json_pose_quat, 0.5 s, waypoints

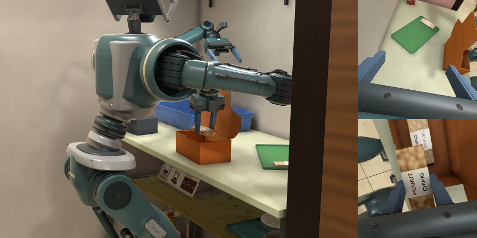R 275 -23 863, 2 21 -98, 100 -9 0, 44. L 577 296 1068, 0 -82 -58, -100 0 0, 110. Base. Camera -660 -1556 1231, 47 86 -18, 88 -48 0
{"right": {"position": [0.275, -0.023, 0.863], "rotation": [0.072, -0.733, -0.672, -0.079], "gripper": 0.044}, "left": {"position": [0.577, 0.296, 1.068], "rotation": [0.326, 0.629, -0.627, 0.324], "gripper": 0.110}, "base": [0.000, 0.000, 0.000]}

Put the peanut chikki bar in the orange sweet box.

{"right": {"position": [0.295, 0.026, 0.851], "rotation": [0.072, -0.736, -0.668, -0.080], "gripper": 0.037}}
